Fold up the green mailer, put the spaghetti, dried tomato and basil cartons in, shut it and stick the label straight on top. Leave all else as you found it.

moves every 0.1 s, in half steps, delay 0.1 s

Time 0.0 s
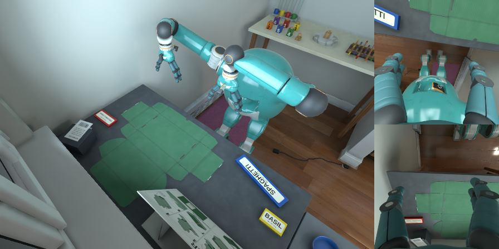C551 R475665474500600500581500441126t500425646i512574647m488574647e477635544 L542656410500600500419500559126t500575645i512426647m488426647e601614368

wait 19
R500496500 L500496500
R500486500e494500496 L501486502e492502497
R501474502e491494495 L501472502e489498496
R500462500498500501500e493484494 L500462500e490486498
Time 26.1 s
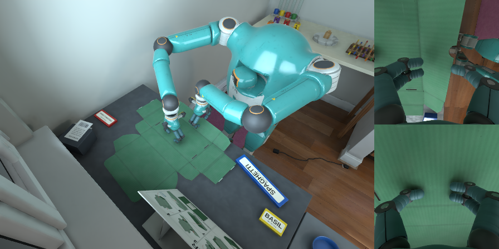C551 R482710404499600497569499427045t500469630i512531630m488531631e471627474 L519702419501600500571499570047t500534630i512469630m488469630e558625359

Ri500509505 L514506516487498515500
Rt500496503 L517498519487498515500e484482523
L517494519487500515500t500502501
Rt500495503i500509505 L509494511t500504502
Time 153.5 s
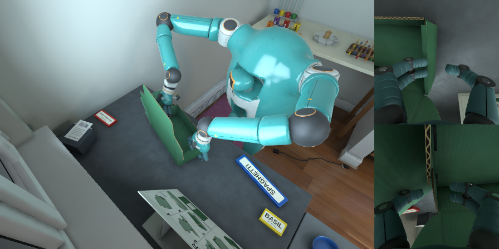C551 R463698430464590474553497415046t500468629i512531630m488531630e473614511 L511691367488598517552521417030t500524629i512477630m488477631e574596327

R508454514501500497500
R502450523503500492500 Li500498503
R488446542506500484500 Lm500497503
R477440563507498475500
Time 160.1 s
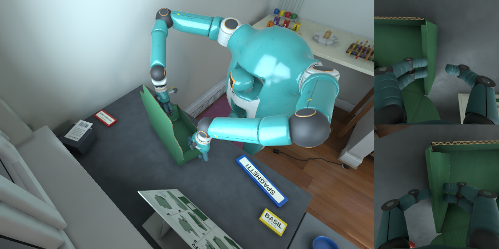C551 R472698434509598484551482416019t500483628i512519629m488519629e473609510 L511692367488598518552522417030t500524630i512477630m488477630e574597327

R498516501515502509500t500499501
R498516501515500509500t500499501
R498516501518500512500 Lm500496503
R498516501521500513500
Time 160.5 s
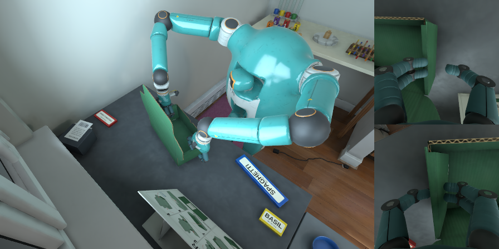C551 R472701434503600494552494415022t500481629i512520630m488520630e471609504 L511692367488598518552521417030t500524630i512477630m488477630e574597327

R498512501515500509500m500500501e496496467 Li500498503
hold
hold
Rm500499499 Lm500497503
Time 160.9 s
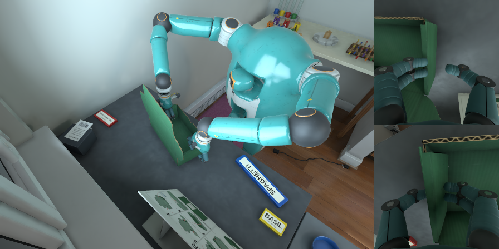C551 R472703434498600503552503414022t500481630i512520630m488520631e470609498 L511692367488598518552521417030t500524630i512477631m488477631e574597327

Li500498503
R499502498506500504500t500504498i500496499m500496498 L502514499
R500502496512500508500t500509495i500492497m500492496
Rt500510495 Lm500497503
R501502497503500503500t500510494i500492497m500492497
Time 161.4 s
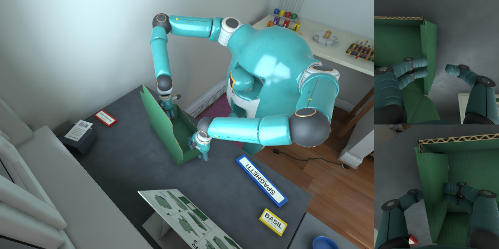C551 R472703434495600508551509415020t500482629i512519630m488519630e470609495 L511692367488598518552521417030t500524630i512477631m488476631e574597327

R499500498t500511494
R498500501i500492497m500492497
Rt500512493m500491496
R496500502t500512493i500490496m500490496 Lm500498503
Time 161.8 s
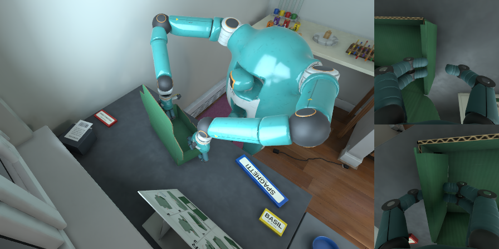C551 R472702434494600508551510415020t500482629i512519630m488519630e470609494 L511691367488598518552522417030t500524630i512477631m488476631e574597327

R497498503
Rt500513493i500490496m500490496
R497500503 Li500498502
R495500504 Lm500498502
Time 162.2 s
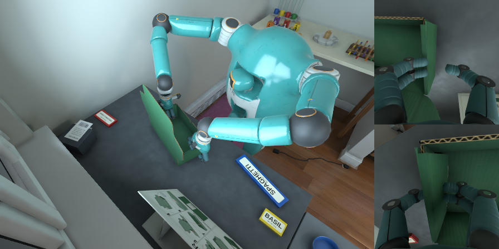C551 R472702434494600508551509415019t500483629i512519630m488519630e470609495 L511691367488598518552522417030t500524630i512477631m488476631e574597327

R495498504
R496498506
hold
R495500504 Lm500499502
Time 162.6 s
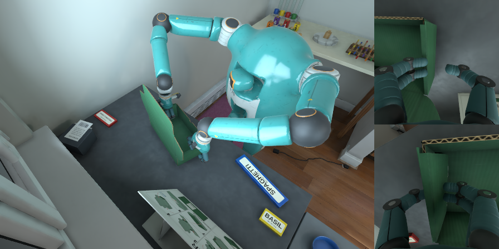C551 R472701435495600508551509415018t500484629i512519630m488519631e470608495 L511691367488598518552522417031t500524630i512477631m488476631e574597327

hold
hold
R499502498
R502502495 Li500499501
hold
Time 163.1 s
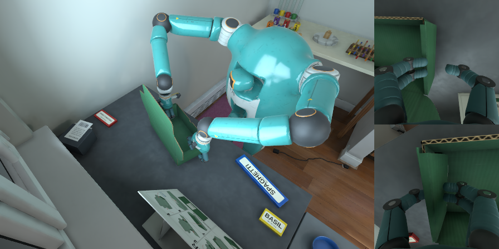C551 R472701435494600508551510415018t500484630i512519630m488519630e470608495 L511691367488598518552522417030t500524629i512477631m488476631e574597327

Lm500500501
hold
R501500497
R499498498 Lm500499502
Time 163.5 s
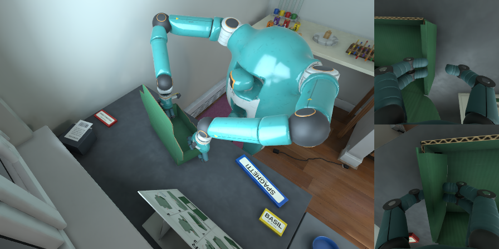C551 R472702434494600508551510415018t500484630i512518630m488518630e470608495 L511692367488598518552521417030t500524629i512477630m488477630e574597327

R499498498 Li500498502
R500498500
R498498501
hold
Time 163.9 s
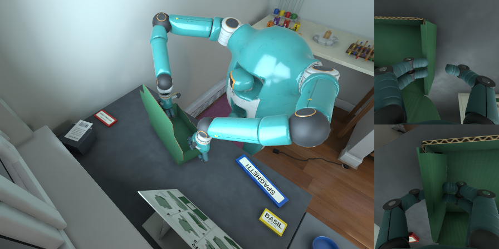C551 R472701435494600508551510415017t500484629i512518630m488518630e470608495 L511692367488598518552521417030t500524630i512477630m488477630e574597327

R496500502t500512492i500489495m500489495
R497498503 Li500497503m500499503
R497498503
hold
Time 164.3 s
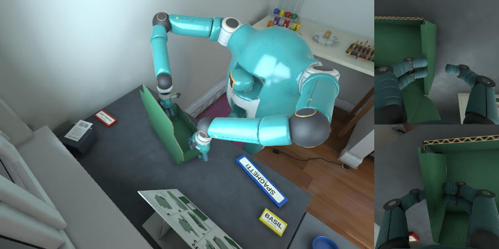C551 R472700435494600508551509415016t500485629i512518630m488518630e470608495 L511692367488598518552522417030t500524630i512477630m488477630e574597327

R497500503
hold
hold
hold
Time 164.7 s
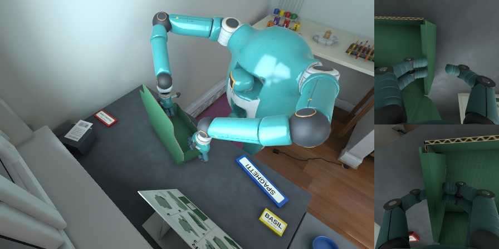C551 R472700435495600508551509415015t500485629i512517630m488517630e470608496 L511692367488598518552522417030t500524630i512477630m488477631e574597327

R499506498
R502510495
hold
hold
